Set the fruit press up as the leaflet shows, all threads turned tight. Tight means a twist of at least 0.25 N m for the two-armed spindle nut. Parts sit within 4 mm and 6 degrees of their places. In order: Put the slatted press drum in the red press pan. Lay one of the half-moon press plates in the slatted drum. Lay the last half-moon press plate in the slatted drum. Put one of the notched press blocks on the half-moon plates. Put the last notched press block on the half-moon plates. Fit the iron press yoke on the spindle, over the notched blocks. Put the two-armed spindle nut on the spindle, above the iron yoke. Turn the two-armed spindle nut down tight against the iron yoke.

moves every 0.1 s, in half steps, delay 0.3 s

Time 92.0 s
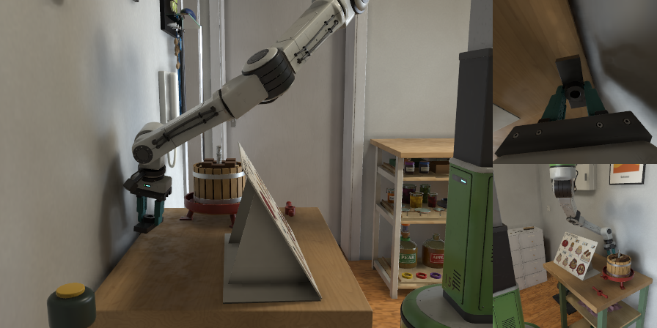C509 R435581542488597523403483519036e513488505

R542418565501494493500e497460475
R544418567501492493500e494462482
R543420568499492494500e489464488
R543420568499494494500e482462493
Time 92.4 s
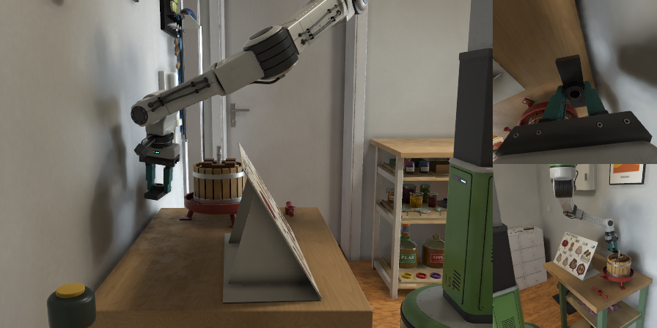C509 R441564551490597522402487515036e514480499

R543420568501494493500e478464498
R544420569501494493500e476468504
R546422571499492494500e472468509
R548428570499492494500e470472514
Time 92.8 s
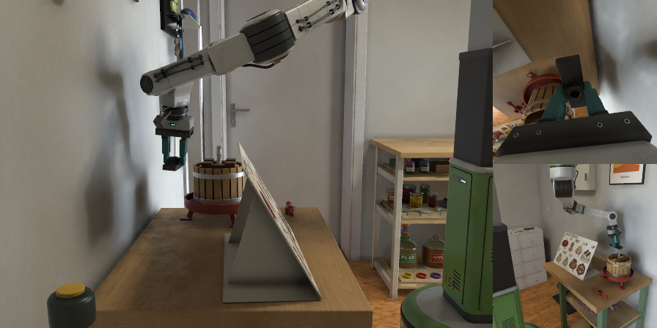C509 R452546567494598521401492509036e511470496

R557444572501492493500e470478517
R566464574501492493500
R572490569501494493500
R570510562501494496500
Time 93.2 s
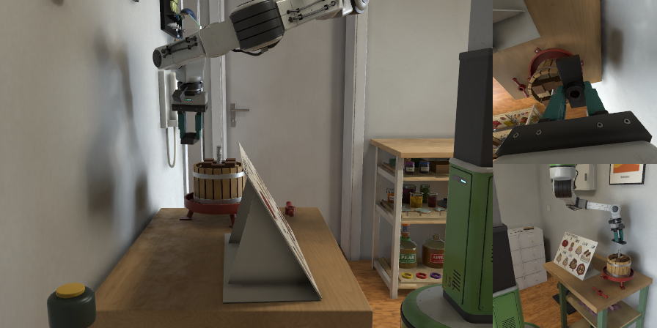C509 R462531582497598520400496503036e504464498

R556520545501496496500
R538518529
R520510514
R506500502500498500500
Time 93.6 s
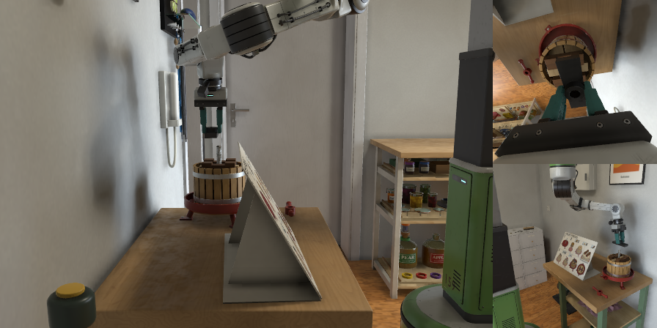C509 R476533595500598520400500498036e501468504

hold
R500496500500500500500
R500500500
R498510499499502502500
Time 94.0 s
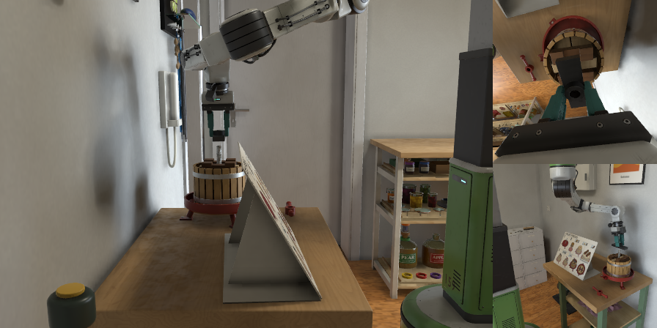C509 R479534596500598520400501497036e501470505

R497520497500504503500
R498524499
R500526500
R500534500e503512505
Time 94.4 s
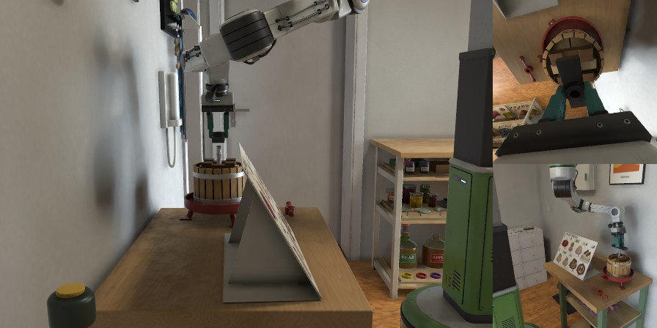C509 R478537596499598520400500499036e501471505

R500544500e503516505
R501540498
R503532500
R500524500
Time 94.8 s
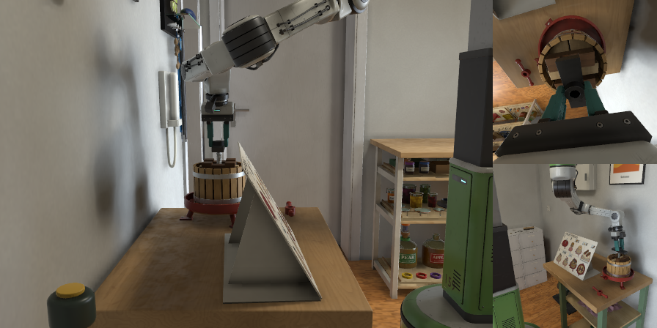C509 R478544596499598520400499499036e502473506

R500520500
R500510500
hold
hold
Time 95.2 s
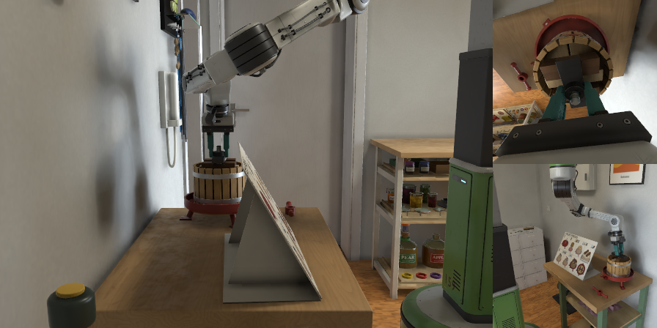C509 R478551596499598521400499499036e503477507

R500500500500500500517
hold
hold
hold
hold
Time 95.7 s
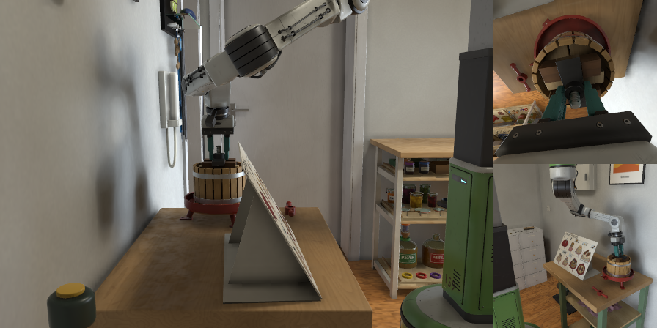C509 R478552596500598520400500499036e503478507

hold
hold
hold
R500482500
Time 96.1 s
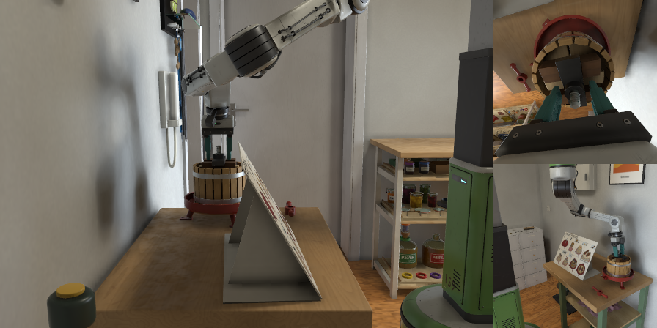C509 R478552596499598520400500499053e503478507

R500462500
R500440500
R504424501500500500506
R519420515499500504500
R537430530501500508500e477468509
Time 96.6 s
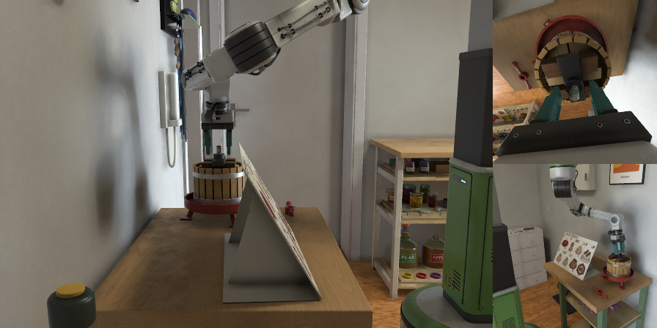C509 R478545596499598520400499499053e502475506

R556466548505500517500
R569502561508498525500
R576522565512498530500
R577530560512498530500
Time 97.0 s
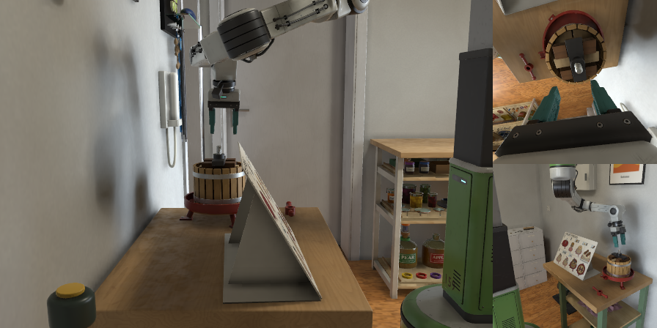C509 R485532602492597521400492499059e498469507

R577544548508498522500
R576560533503498513500
R571576511494498501500
R565586496488500490500
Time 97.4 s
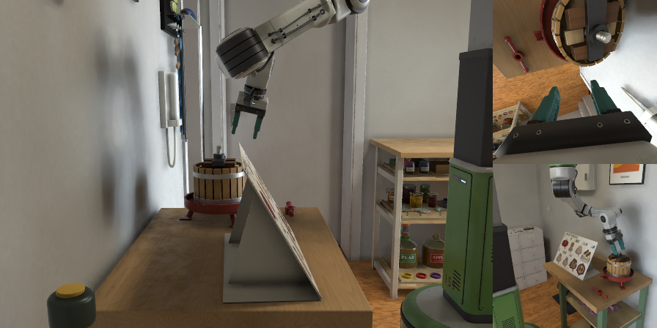C509 R502539615473592528404473496059e499483517

R563592486481502482500
R561596482478502477500
R560596480477502474500
R560594480477502474500
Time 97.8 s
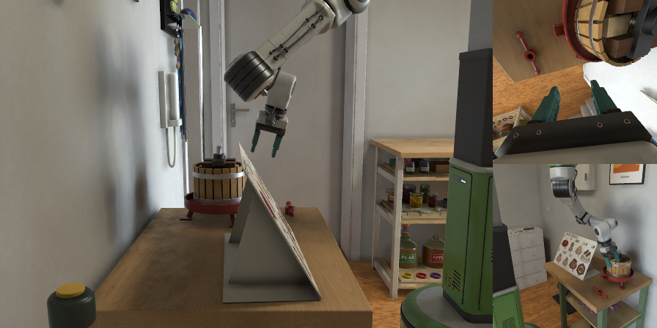C509 R516557615478595521403478498059e503494524

R556588481479502478500
R552582483485502483500
R539564488490502490500
R525542492
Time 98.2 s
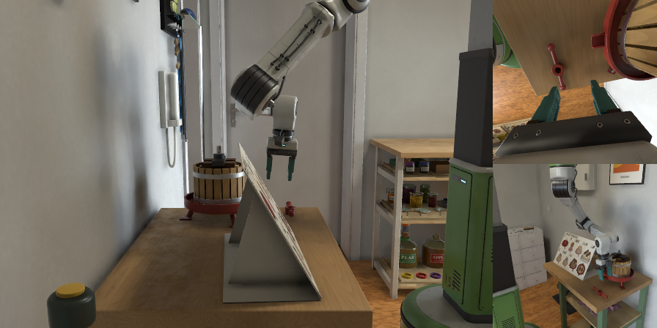C509 R529577611495600505400495502059e506501531

R514520496
R504506498
hold
hold
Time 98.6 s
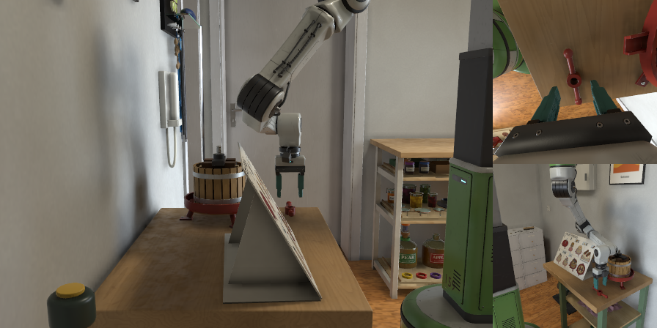C509 R535587609500600500400500503059e509504533

R500514500
R500530500
R500542500
R500546500
R499542502
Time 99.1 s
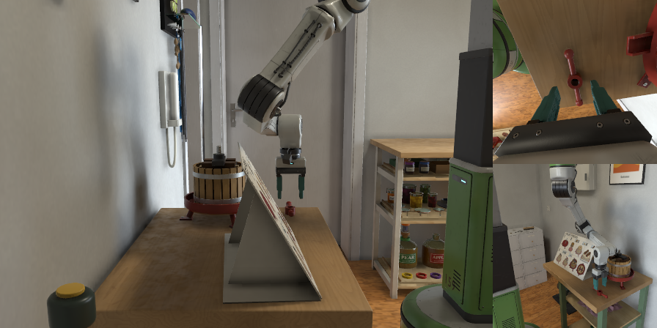C509 R535589609500600500400500503059e510506534

R500530500
R500514500
R500504500
hold
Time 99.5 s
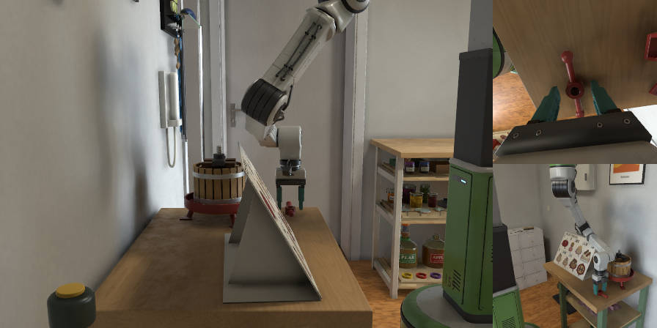C509 R535599609500600500400500503059e512508535

R500500500500500500460
R500498500500500500460
R500498500500500500460
hold
R500500500500500500460
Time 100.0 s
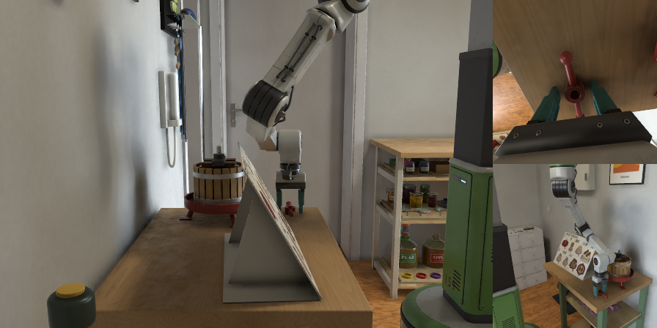C509 R535600609500600500400500503058e512508536

R500500500500500500460
hold
hold
hold
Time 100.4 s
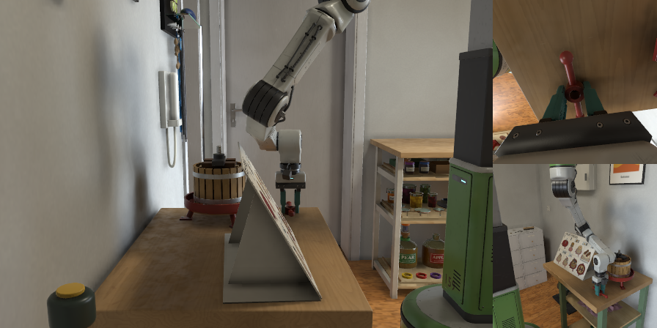C509 R535600609500600501400500503034e512508536

hold
R500484500
R500462500
R500436500
R498416499
R488404498498496499500
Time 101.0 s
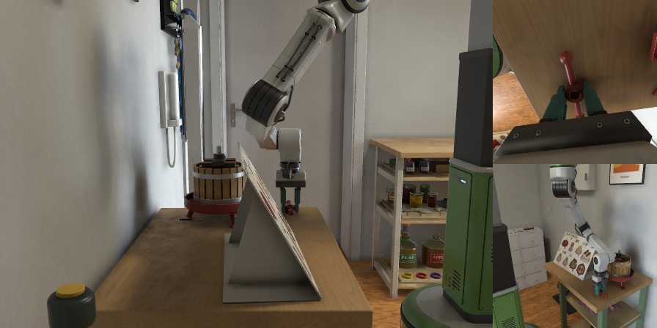C509 R535596609500600501400500503034e511507535

R477398497498496499500
R461400494500494500500
R451402494500494500500e479466475
R445404494500494500500
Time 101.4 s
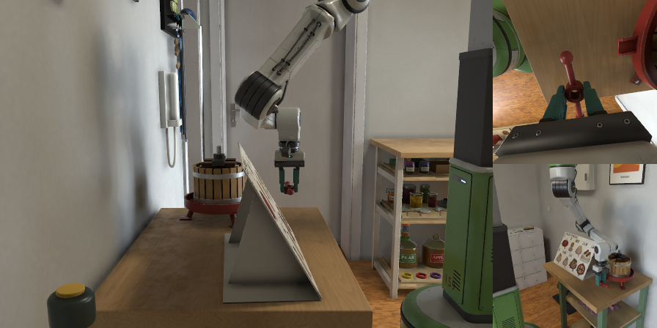C509 R532576609500600500400500501034e506501531

R444406493500494500500
R441408490499492502500
R438412488499492502500
R429422486500494500500
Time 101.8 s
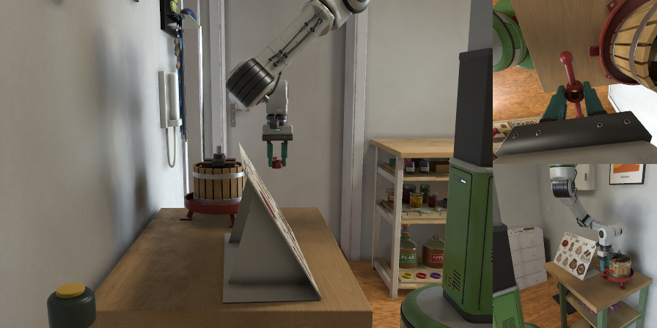C509 R521556607500600501400500496034e501493526

R419432483500494500500
R410450478500492500500
R402466474502492501500
R400486470502492501500
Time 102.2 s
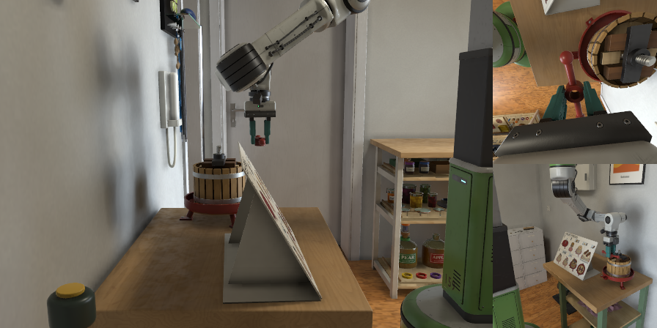C509 R508540604500600500400500492034e498486523

R407500471500494500500
R428506478500496500500
R450506485
R476504491
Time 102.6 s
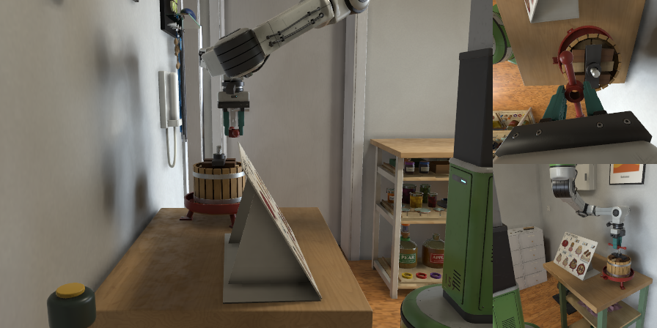C509 R488535599500600501401500486034e496478517

hold
hold
hold
hold
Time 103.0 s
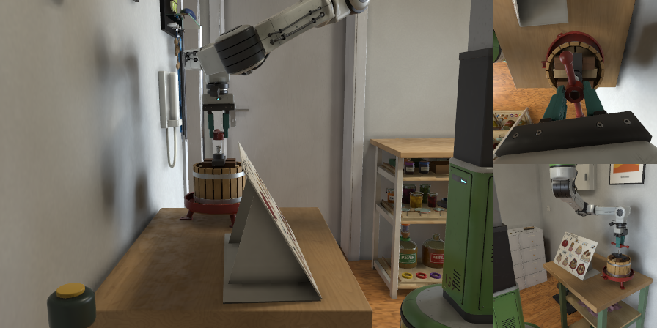C509 R479536596500600501401500485034e497477515

hold
hold
R502500501
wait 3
R500508500
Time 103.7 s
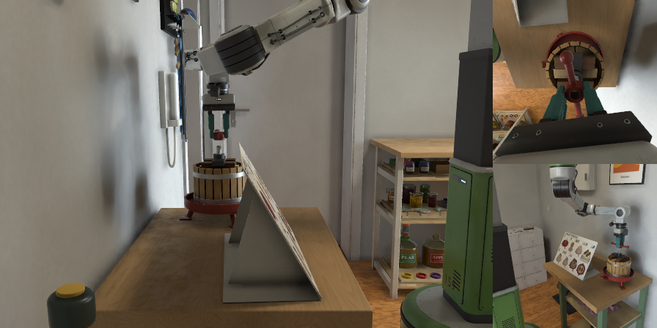C509 R479536596500600501401500485034e497477515

R500520500
R500522500e502504501
R500518500
R500510500499500502500
R503504500
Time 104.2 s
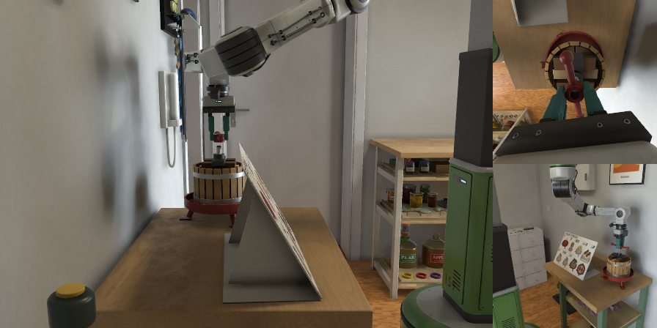C509 R479539596500600501401500485034e497478515

hold
hold
R503502500500544500500
R503500500500588500500
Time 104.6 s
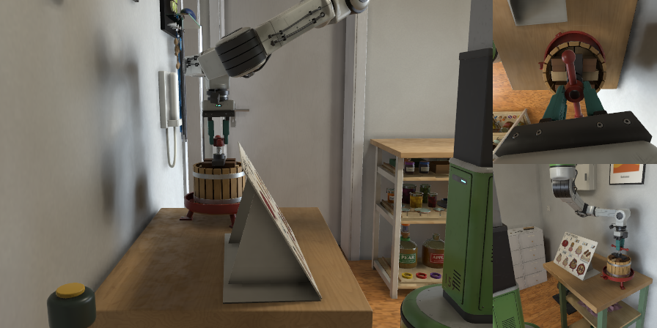C509 R478541596500600501401500485034e497478515

R503500500499608502500
R503500500499608502500
R503500500499608502500e476452504
R501500498500608500500
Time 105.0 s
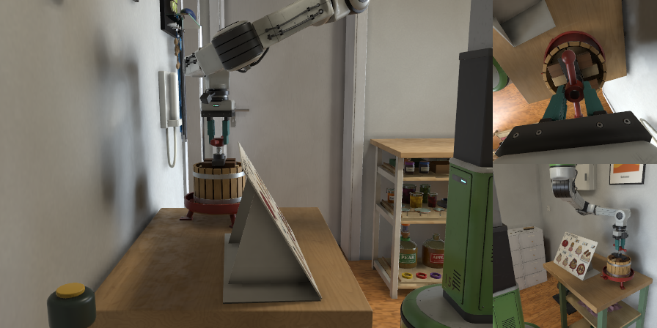C509 R479541596500600501406500535034e494472515

R501500498500608500500
R501498498500602500500
R501496498500564500500
R500492500
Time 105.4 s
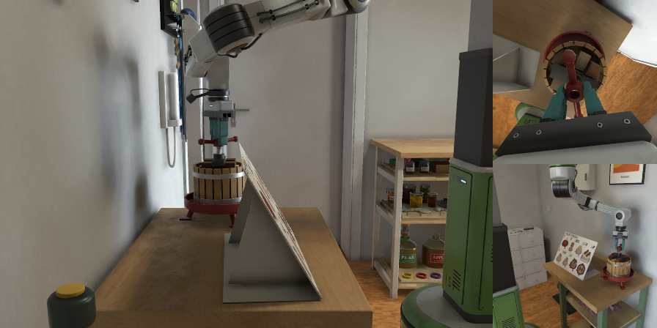C509 R479541596500600500460500592034e490463516

hold
R500492500502500501500
hold
hold
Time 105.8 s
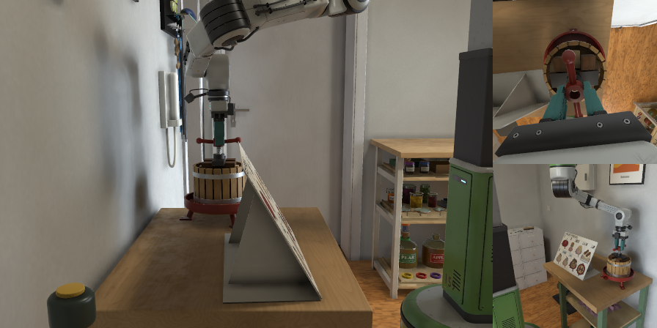C509 R479541596500600500488500599034e489461516

R500494500
R500498500500500500520
R500500500
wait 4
R503494500
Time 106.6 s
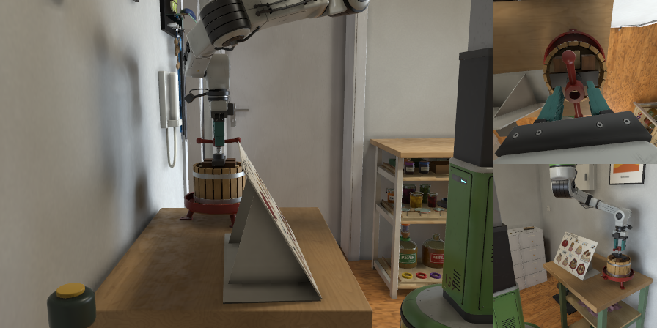C509 R479541596500600500488500599049e489461516

R503470500e494476498
R501450493500500500460
R504462457500500500460
R509486425500500500460
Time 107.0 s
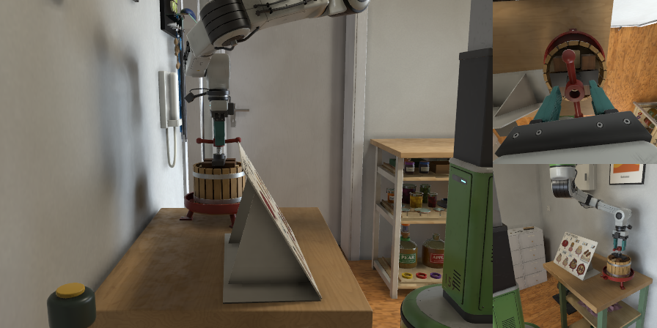C509 R479540596500600500488500599054e489461516

R507498441
R501504477500500500460
R491526495500500500460
R480546499500500500467
